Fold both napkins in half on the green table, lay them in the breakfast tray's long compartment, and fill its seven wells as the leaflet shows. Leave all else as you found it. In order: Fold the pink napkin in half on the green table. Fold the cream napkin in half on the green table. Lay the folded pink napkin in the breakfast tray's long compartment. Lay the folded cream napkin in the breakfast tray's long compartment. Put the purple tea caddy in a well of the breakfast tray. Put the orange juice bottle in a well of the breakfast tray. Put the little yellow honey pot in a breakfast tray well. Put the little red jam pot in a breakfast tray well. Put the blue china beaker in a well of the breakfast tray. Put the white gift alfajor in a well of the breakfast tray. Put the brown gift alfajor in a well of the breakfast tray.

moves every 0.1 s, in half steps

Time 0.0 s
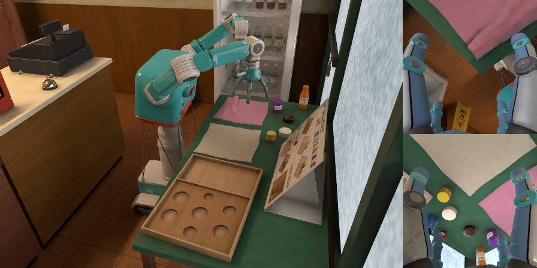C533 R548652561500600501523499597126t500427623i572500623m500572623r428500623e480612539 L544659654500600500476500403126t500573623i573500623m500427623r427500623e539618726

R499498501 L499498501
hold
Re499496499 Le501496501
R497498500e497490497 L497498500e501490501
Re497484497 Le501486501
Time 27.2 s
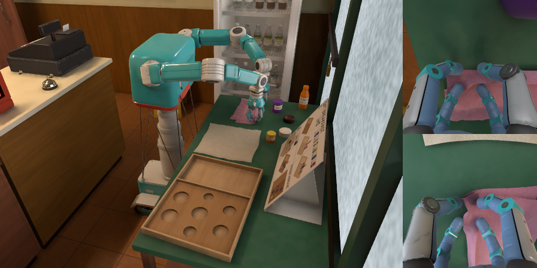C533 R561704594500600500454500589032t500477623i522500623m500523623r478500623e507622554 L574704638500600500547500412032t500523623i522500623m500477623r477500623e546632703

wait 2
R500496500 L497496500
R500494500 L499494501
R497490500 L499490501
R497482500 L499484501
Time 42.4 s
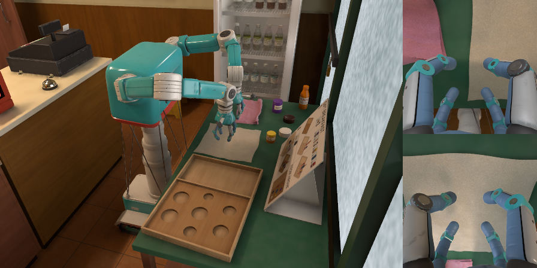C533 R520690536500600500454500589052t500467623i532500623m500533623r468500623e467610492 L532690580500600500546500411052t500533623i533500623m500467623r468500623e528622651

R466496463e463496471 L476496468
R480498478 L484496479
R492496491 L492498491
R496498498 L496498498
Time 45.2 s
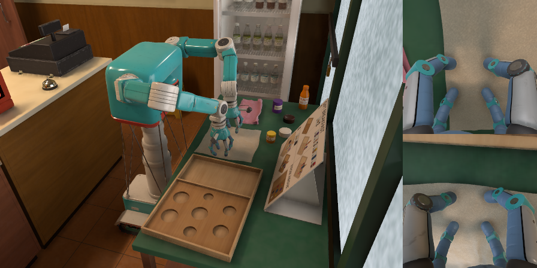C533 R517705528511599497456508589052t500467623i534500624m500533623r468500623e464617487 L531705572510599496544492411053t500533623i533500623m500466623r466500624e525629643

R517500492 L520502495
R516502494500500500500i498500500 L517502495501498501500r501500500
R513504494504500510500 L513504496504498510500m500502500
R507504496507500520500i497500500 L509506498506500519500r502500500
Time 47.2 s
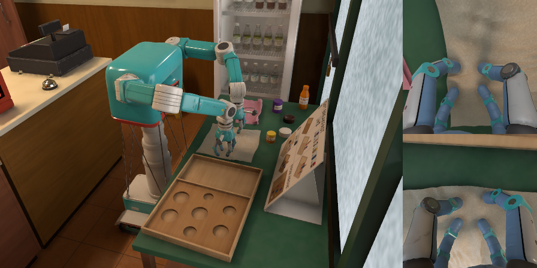C533 R519706527500600500456500590032t500479623i532500624m500524623r478500623e467620488 L534706571500600500545500411041t500523623i525500623m500468623r476500623e524634640

Rt500505500m500495500r505500500 Lt500495500i496500500r504500500
Rt500505500m500495500r505500500 Lt500495500i495500500m500501500r504500500
Rt500505500m500495500r505500500 Lt500494500i495500500m500501500r504500500
Rt500505500m500495500r505500500 Lt500494499i495500500r504500500
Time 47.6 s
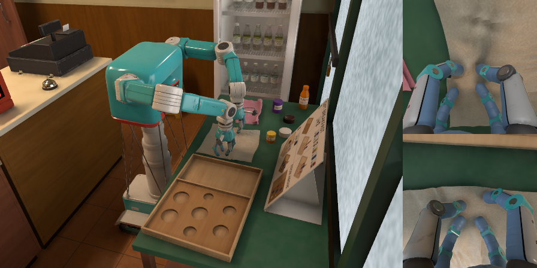C533 R520706527500600500456500590020t500485623i533500623m500519623r483500623e467620488 L534706570500600500545499411038t500519624i520500623m500468623r480500623e524633640

Rt500505500i499500500m500495500r506500500 Lt500499499i495500500r504500500
Rt500505500m500495500r506500500 Li495500500r504500500
Rt500505500m500495500r506500500 Li495500500r504500500
Rt500505500m500495500r507500499 Li495500500r504500500
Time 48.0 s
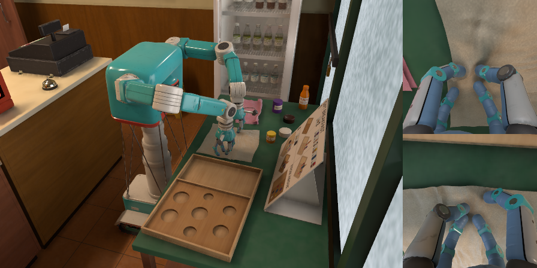C533 R520706527501600500456500590009t500491623i533500624m500513623r488500624e467620488 L534706571501600500545500411037t500519623i516500624m500468623r485500623e524633640

Rt500505500m500494500r507500499 Li494500500r505500500
R497502497499500501500t500505500m500494500r502500499 Li500500499r505500500
Rt500505500m500494500 Li500500499r505500500
Rt500506500m500494500 Lr505500500
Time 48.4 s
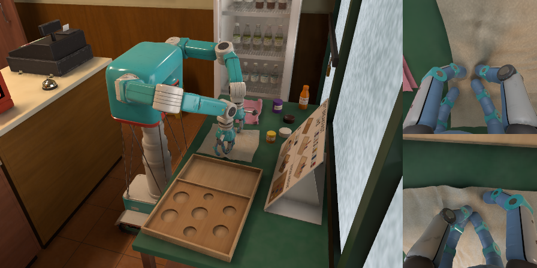C533 R520706527501600500456500590000t500496624i532500624m500508624r489500624e467620488 L534706571501600500545500411037t500519623i516500623m500469623r490500623e524633640

Rt500504499i498500500r503500499 Lr505500500
R496502496t500507496i490500498m500490495r511500496 Lr505500500
Rt500511493i483500495m500484490r518500491 Lr506500500
Rt500514491i482500493m500480487r520500488 Lt500499500i499500500m500502500r503500499
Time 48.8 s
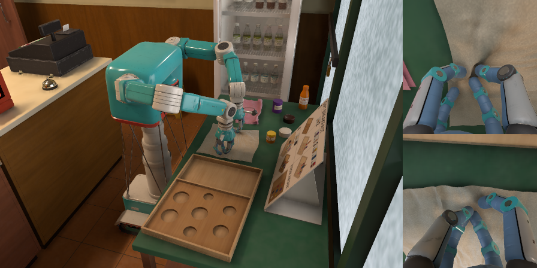C533 R520706527501600500456500590000t500498624i521500621m500506624r492500624e467620488 L534706570500600500545500411037t500519623i515500623m500468623r494500624e524633640

Rr519500488 Lt500495498i492500497m500509498r508500495
Ri494500498r519500489 Lt500497500i497500500m500503500r502500499
Ri498500500 Lt500496500i496500500m500505500r499500500
Ri500500501 Lt500497501i497500501
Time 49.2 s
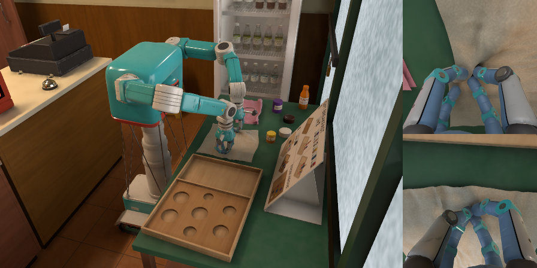C533 R520706527501600500456500590000t500498624i512500617m500506624r492500624e467620488 L534706571500600500545500411029t500514623i512500623m500472623r495500623e524634640

Rt500514492m500480488 Lt500496500i496500500m500504500
Rr520500488 Lt500496500i495500500m500505500
Ri499500500 Lt500495500i495500500m500505500
Lt500495500i499500500m500505500
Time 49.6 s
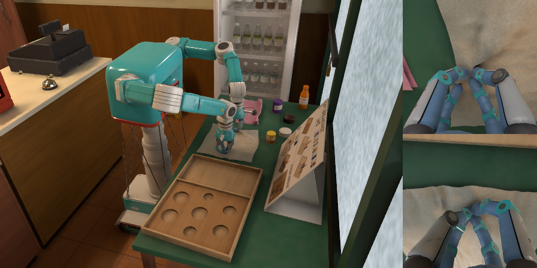C533 R520706527501600500456500590000t500498624i512500618m500506624r492500624e467620488 L534705571501600500545500411022t500512624i510500624m500477623r494500623e524633640

Rt500515491m500480487 Lt500497499i500500499m500505500
Lt500499499m500505500
Lm500505500
Rm500479487 Lm500505500
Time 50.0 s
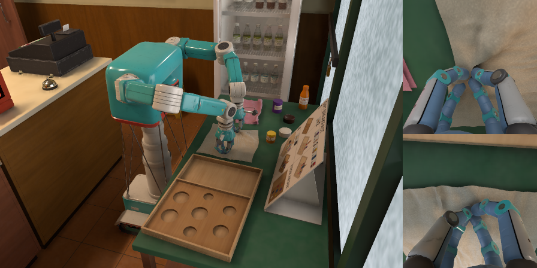C533 R520706527501600500456500590000t500498624i512500618m500506624r492500624e467619488 L534706571501600500545499411016t500512624i511500623m500483623r494500623e524633640

Lm500505500
Lm500506500
hold
Lt500495498i495500498m500506497r504500498
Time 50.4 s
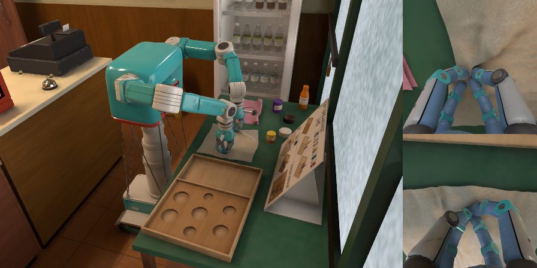C533 R520706527501600500456500590000t500498624i512500618m500506624r492500624e467619488 L534705571500600500545500411014t500512624i511500623m500485624r494500623e524633640

Lt500491495i489500494m500512493r511500494
Lt500487493i483500490m500517490r516500490
Lr515500490
hold
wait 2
